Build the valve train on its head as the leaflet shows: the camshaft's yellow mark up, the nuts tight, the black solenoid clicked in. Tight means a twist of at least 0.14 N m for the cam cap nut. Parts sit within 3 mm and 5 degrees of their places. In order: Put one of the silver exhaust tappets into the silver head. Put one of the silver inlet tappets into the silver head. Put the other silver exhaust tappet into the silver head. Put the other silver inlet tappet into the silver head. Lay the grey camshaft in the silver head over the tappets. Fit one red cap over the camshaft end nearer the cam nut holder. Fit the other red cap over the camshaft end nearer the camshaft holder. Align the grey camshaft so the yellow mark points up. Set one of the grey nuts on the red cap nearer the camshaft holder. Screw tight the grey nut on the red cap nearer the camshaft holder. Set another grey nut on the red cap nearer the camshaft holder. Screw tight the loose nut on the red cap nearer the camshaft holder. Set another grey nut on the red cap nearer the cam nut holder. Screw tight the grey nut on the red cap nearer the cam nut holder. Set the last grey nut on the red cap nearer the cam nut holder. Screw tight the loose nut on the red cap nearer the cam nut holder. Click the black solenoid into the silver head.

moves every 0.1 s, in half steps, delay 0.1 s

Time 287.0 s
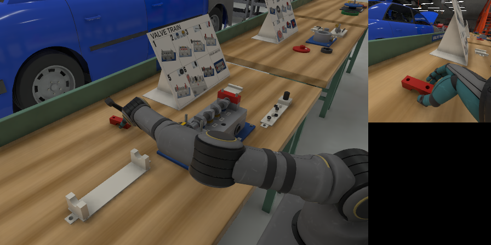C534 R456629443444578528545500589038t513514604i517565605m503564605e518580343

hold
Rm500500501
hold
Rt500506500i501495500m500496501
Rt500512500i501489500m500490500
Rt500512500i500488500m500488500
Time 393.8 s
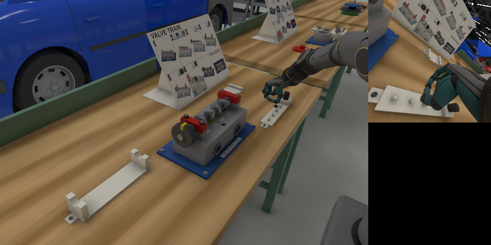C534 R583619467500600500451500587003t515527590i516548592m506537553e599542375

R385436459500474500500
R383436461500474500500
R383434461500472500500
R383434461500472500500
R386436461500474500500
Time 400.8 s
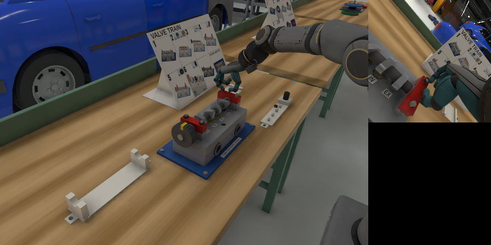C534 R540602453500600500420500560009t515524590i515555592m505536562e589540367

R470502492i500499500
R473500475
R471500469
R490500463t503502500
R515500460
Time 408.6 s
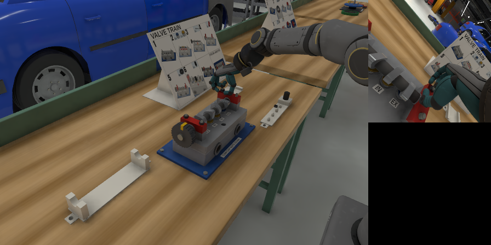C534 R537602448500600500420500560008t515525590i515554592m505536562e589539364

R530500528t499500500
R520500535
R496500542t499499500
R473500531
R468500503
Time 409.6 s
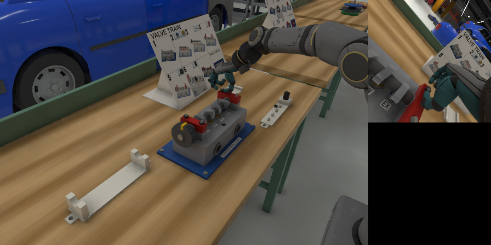C534 R535602451500600500420500560011t512522592i515554592m505536562e587541367

R530500498t502502499
R530498521t500501500
R530500528t499500500e500510514
R522500534
R496500542
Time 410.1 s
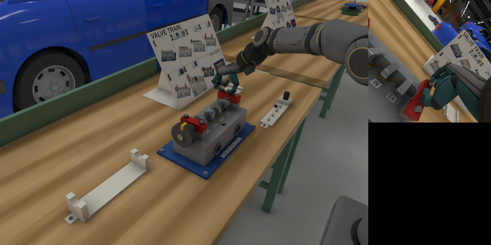C534 R539602450500600500420500559009t515525590i514557592m505536562e590539366

R472500530
R468500503
R472500481
R469498473
R477498465t502500500
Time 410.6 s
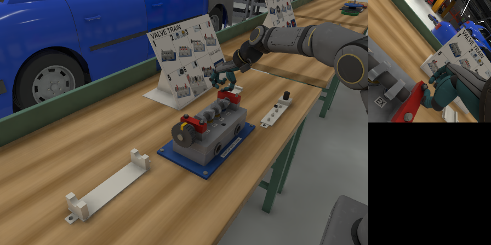C534 R536602454500600500420500560009t512524591i515554592m505536562e587543369

R503500456t504501500
R520500466t505503499
R529500496
R528500519t500501499
R530500528
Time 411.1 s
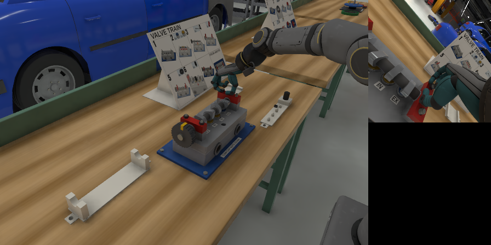C534 R537602448500600500420500559008t516525591i515555592m505536562e589538364

R523500535
R496500542
R472502530
R468500503
R472500481
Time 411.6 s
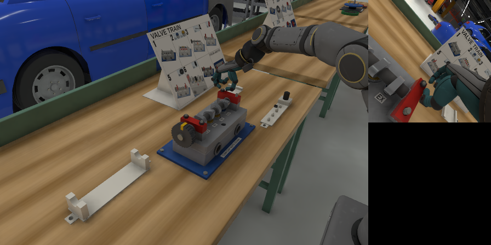C534 R537602455500600500420500560008t515525590i515554592m505536562e588542369

R469498473
R477498465
R503500453t506501500
R518502460
R527500493t505502499
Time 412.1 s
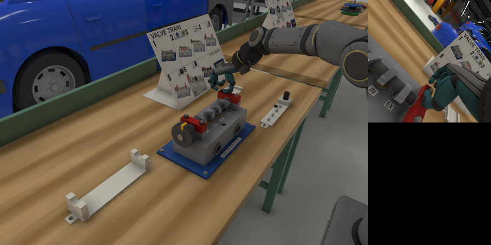C534 R535602449500600500420500560009t513524591i515554592m505536562e587540366

R528500519t501501500
R531500529t499500500
R523500535
R496500542
R472500530
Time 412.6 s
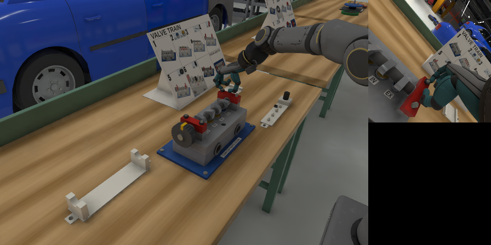C534 R540602452500600500420500560009t515525591i514555592m505536562e589539366

R468500503
R472500481
R470498472
R475500476
R498500484t506501499
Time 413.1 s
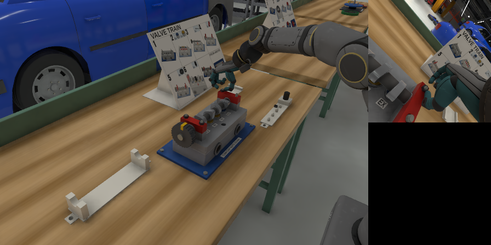C534 R536602453500600500420500560010t509523591i515554592m505536562e587542368

R511502492t508503498
Rt506504498
R511500502t503503498
R506498501t500501500
Rt498500500
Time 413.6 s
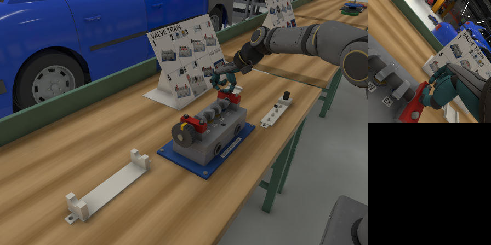C534 R537602451500600500420500560007t517525590i515554592m505536562e588540367

Rt498499501
hold
hold
R500500500500504500500t499499500i500501500
R500500500500510500500
R501500502500518500500
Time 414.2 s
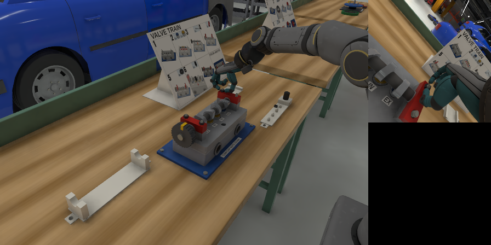C534 R537602451500600500420500560008t515524590i515555592m505536562e588540367

R501498502500526500500t500499500
R501498502500526500500
R500500500500520500500
R498500501500512500500
hold
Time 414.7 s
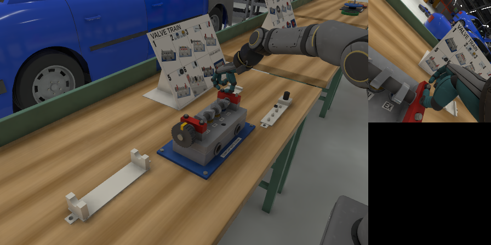C534 R537602451500600500430500572010t514524590i515555592m505536562e587539364

hold
R500500500
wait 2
Rt500503500i500497500
Rt500505500i500495500
hold
Rt500499500i501495500
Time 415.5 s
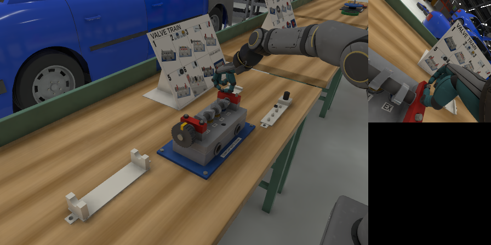C534 R537602451500600500431500573005t514526591i515552592m505536562e586539364

Rt500497500i501495500
Ri501495500
R500500500t500502499i500497498
Rt501510496i501492494m500501498
Rt502515493i503487491m500500497
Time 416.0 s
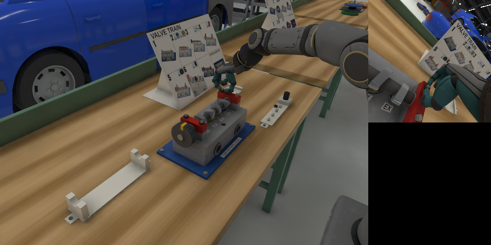C534 R537602452500600500431500573004t514525590i515548592m505536562e586539364

Rt502515492i503486490
Rt502516492i503484490m500500497
hold
Ri503484490m500500497
R499500498500504500500t502516491
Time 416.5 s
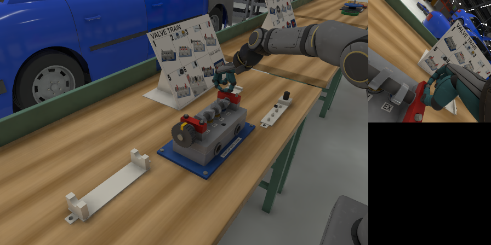C534 R537602452500600500431500573003t515527590i516548592m505537558e586539364

R499500498500516500500m500500497
R502500499500532500500e475498476
R502500499500544500500
R502500499502550499500m500501498
R502500499502552499500
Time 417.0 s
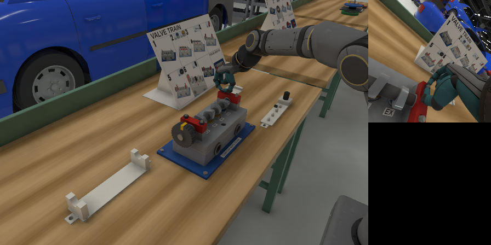C534 R537602451500600500445500583003t514527590i516548592m505537554e583539361

R500500497502552499500
R500500497500552500500
R500500497500552500500
R500500497500552500500
R500500497500554500500
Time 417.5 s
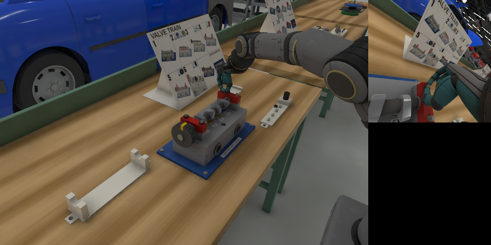C534 R537602451500600500478500598003t514527590i515548592m505538553e575541355

R500500497502554499500
R500500497502552499500
R499500498502552499500
R499500498500552500500
R499500498500552500500
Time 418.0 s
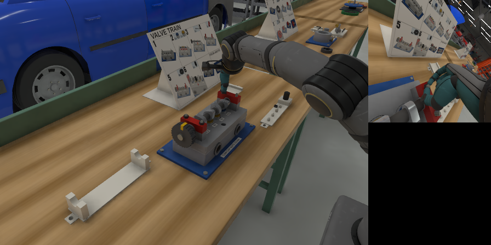C534 R538602451500600500514500599003t514527591i516548592m505538553e567548352

R499500498500550500500
R499500498502536499500
hold
hold
R499500498501504502500
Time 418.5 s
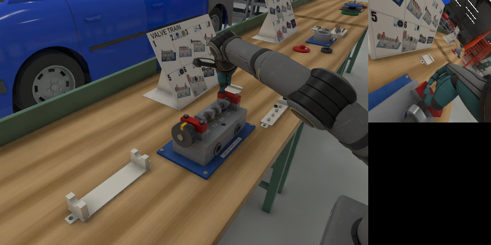C534 R538602451501600500539500592003t514527591i516548592m505538553e562555354

hold
hold
hold
R499500498500516500500
R499500498500532500500
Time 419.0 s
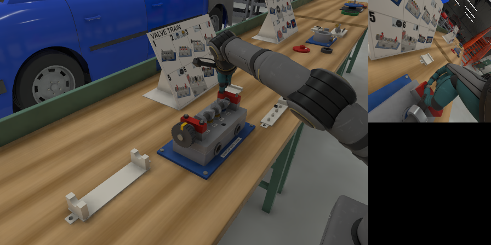C534 R538602451500600500541500591003t514527591i516548592m505538553e562555354

R499500498500544500500
R499500498500548500500
R499500498500550500500
R499500498500550500500
R499500498500548500500
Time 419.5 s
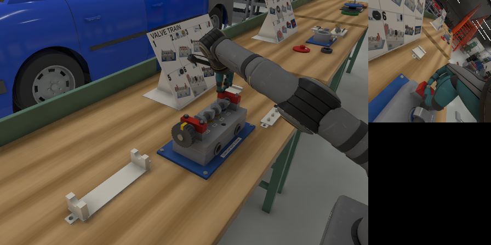C534 R538602451500600500566500575003t513527590i516548592m505538553e561562360

R499500498500542500500
R501500494500534500500e555564594
R503502493
hold
R502502496498504501500
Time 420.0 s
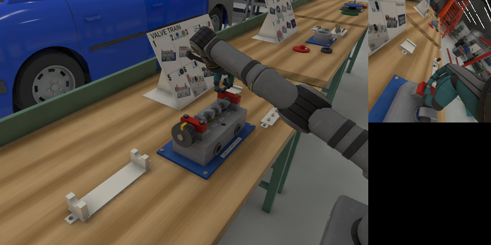C534 R538602451501600501582499557003t513527590i516548593m505538553e569573376

hold
hold
R500498500500500500500
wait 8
Rt502508496i502491495
Rt501500500i500499500
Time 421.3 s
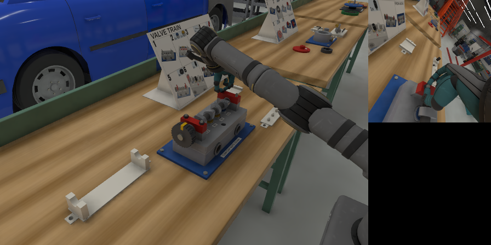C534 R538602450500600500582499557003t514527590i516548593m505538553e570574378

Rt500499500i500501500
Rt500498500i499502500
Rt499497500i499503500
Rt499496500i499503500
Rt500496500i499506499m500499503
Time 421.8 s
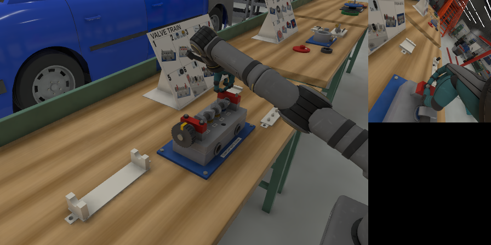C534 R538602450500600500583500556006t514525590i515551593m505538553e570574378

Rt500499500m500499506
Rt501500500i500503499m500499506
Rm500500505
R498500501500498500500m500500504e491490487
R500500500500494500500e473472465
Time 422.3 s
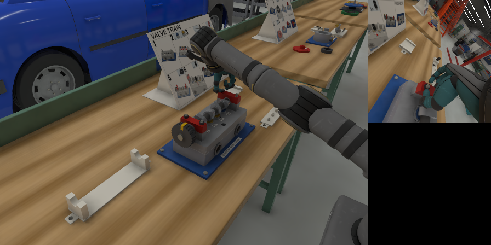C534 R538602450500600500583499556010t514523590i515556592m505536560e570574378

R500500500500486500500
R500500497500476500500
R502500499500466500500m500500501
R502500499500460500500
R503500500500456500500
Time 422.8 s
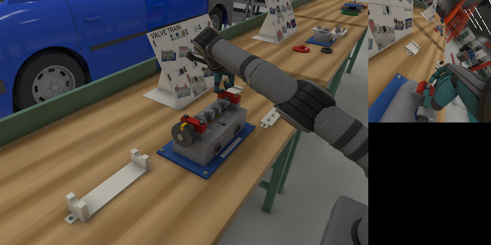C534 R537602450500600500574500568010t515523590i515556592m505536562e564566367

R501500502500454500500
R500500500500452500500
R500500500500452500500
R500500500501452502500
R501500502501452502500
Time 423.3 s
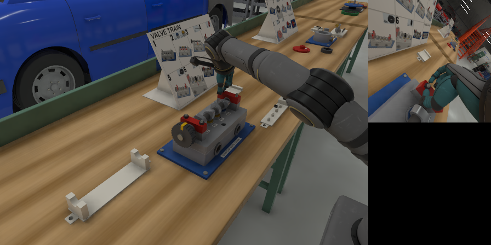C534 R537602450500600500548500588010t515523590i515556592m505536562e563556357

R500498503500452500500
R500498503500452500500
R500498503500452500500
R501500502500452500500
R501498502500454500500
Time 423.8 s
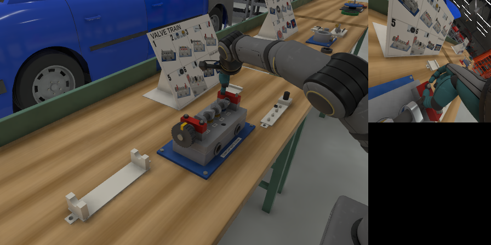C534 R537602451500600500516500599010t515523590i515556592m505536562e568548353

R501498502501454502500
R501498502501454502500
R501498502498456501500
R500498503500462500500
R498498501500472500500
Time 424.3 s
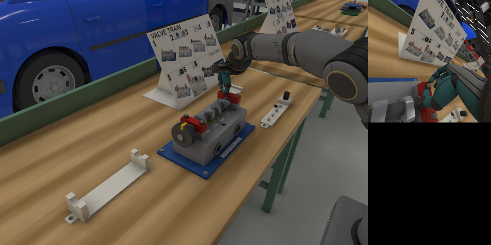C534 R537602451500600500483500599010t515523590i515556592m505536562e575542355

R500500500500482500500
hold
hold
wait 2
R501498504t500502500i500497500
R499498506500498503500t500505500i500495500
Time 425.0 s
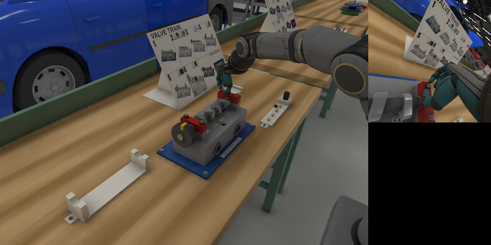C534 R537602451500600500473500596010t515523590i515556592m505536562e578540356

Ri500495500
Ri500495500
R501500502500500500500t500497500i501495500
Ri501495500
Rt500498500i500498500
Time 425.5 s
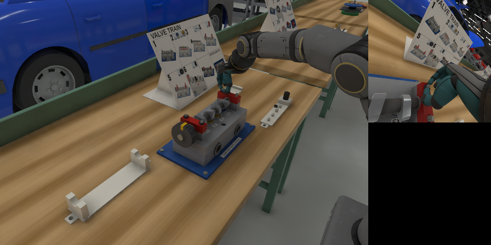C534 R537602451499600500472500596004t514526591i515550592m505536562e579540357

R500500500t501506498i501495497m500500499
Rt501513495i502489493m500500497
Rt502517492i503486490
Ri503486490m500500497
Rt502517491i503484489m500500497
R500500500500508500500
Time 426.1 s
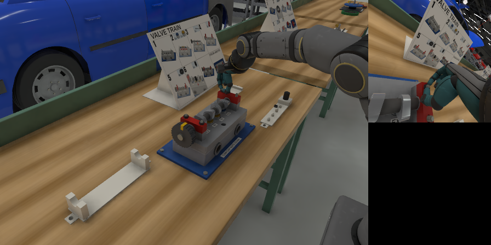C534 R537602451499600500473500596003t515527590i515548592m505536559e579540357

R500500500500522500500m500500497
R499500498500536500500
R499500498500546500500
R499500498500548500500m500500498
R500500497500550500500
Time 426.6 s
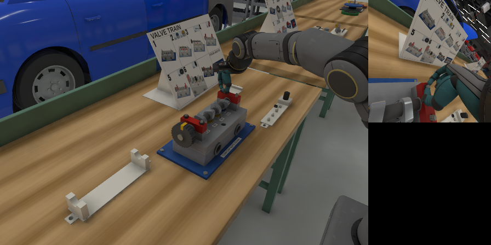C534 R537602451499600499488500599002t513527590i516548592m505536556e575542355

R500500497500550500500
R502500499500550500500m500501498
R500502497500550497500
R500502497499550498500
R500502497500542500500
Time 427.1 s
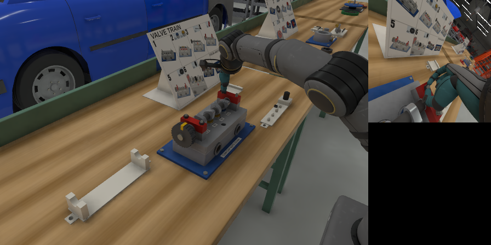C534 R537602451499600500522501597003t511527591i516548592m505537553e568548354

R503502498500528500500
Rt509517490
R503502498
hold
hold
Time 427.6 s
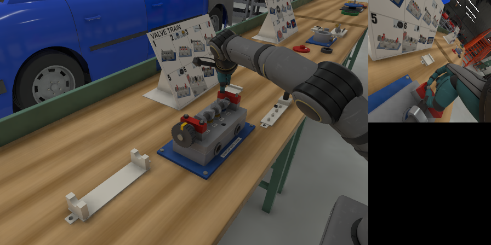C534 R537602451499600500540500592003t510527591i516548593m505537553e565552356

R502502499500510500500
R503502498500518500500
R502502496500524500500
R502502496500526500500
hold
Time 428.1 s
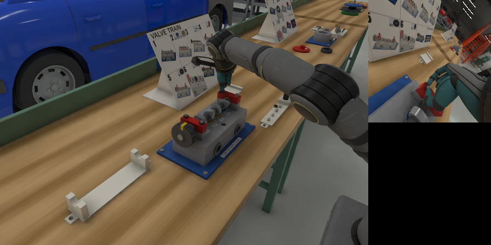C534 R537602451499600500546500589003t510527591i516548593m505537553e564554357

R502502496497512500500
Rt511517490
hold
R502502496500502500500
hold
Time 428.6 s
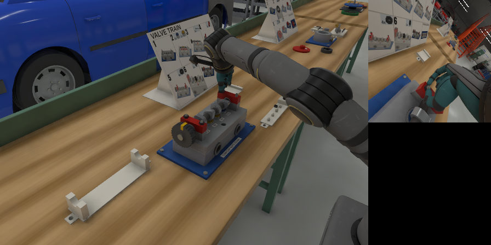C534 R537602451499600500553501585003t510527591i516548593m505537553e564556358

hold
hold
R502498499500500500500
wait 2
Rt512518489i503484489
R500498500500500500500
